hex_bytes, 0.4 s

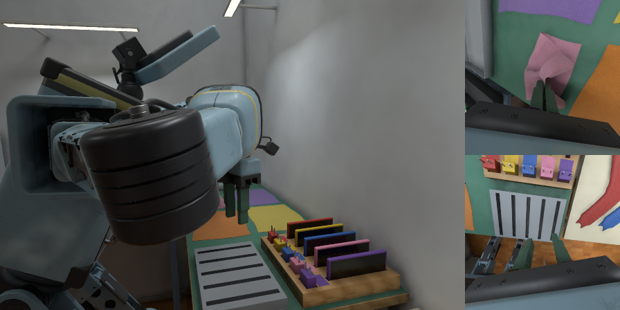R 2 195 515, 0 100 0, 54 0 -84, 37. L -108 320 1091, -11 86 49, 18 50 -84, 2. Base. Camera 1176, 0 13 99, 100 3 0

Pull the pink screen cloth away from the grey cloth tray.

800800800800800800AB07FB9358B98D97FD7F8FFF800800800
